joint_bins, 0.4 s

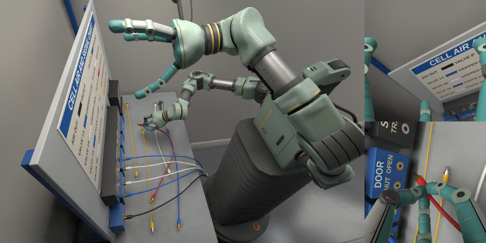R joints 75 42 -81 106 66 -110 -56, 635 -283 951, 67 -33 -67, -60 29 -74, 0, tips 0 -5 145, 10 4 146, -9 3 146. L joints 139 11 -95 66 -139 82 -51, 655 40 1536, 98 0 -17, 0 -100 0, 142, tips 0 82 147, 71 -41 147, -71 -41 147. Torso joints 359. Base. Camera 639 403 1732, -19 -65 -74, -98 20 8

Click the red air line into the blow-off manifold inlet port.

128 117 123 123 107 177 76 0 128 128 128 128 128 128 128 128 128 128 128 128 128 128 128 128 255 128 128 128 128 128 128 128 128 128 128 128 128 128
